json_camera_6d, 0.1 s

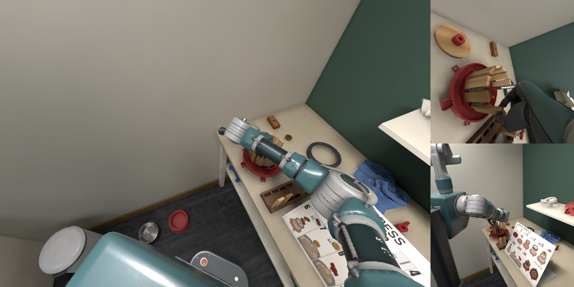R 201 41 714, 37 77 52, 62 -62 48, 0, tips 15 36 124, 16 56 125, 6 45 63, -10 43 56, -22 42 51. Base. Camera 762, 0 -60 -80
{"arm": {"position": [0.201, 0.041, 0.714], "rotation": [-0.694, -0.147, 0.705, 0.619, -0.622, 0.480], "gripper": 0.000, "thumb": [0.015, 0.036, 0.124], "index": [0.016, 0.056, 0.125], "middle": [0.006, 0.045, 0.063], "ring": [-0.010, 0.043, 0.056], "little": [-0.022, 0.042, 0.051]}, "base": [0.000, 0.000, 0.000]}

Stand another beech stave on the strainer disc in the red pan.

{"arm": {"position": [0.204, 0.038, 0.718], "rotation": [-0.701, -0.159, 0.695, 0.632, -0.591, 0.502], "gripper": 0.000, "thumb": [0.017, 0.049, 0.120], "index": [0.018, 0.042, 0.120], "middle": [0.006, 0.045, 0.063], "ring": [-0.010, 0.043, 0.056], "little": [-0.022, 0.042, 0.051]}, "base": [0.000, 0.000, 0.000]}
